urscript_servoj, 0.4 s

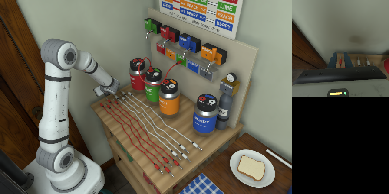R joints -7 25 127 89 50 32, 517 226 175, 21 79 -57, 97 -22 5, 22. Torso joints 491. Base. Camera -83 -614 966, 57 47 -67, 56 -82 -9
servoj([-0.1193, 0.4287, 2.2094, 1.5566, 0.8645, 0.5629])
rq_move(205)
set_torso([0.491])
set_base([0.000, 0.000, 0.0000])

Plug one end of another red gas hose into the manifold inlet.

servoj([-0.1507, 0.6525, 2.2438, 1.8692, 0.8562, 0.2972])
set_base([0.000, 0.000, 0.0005])
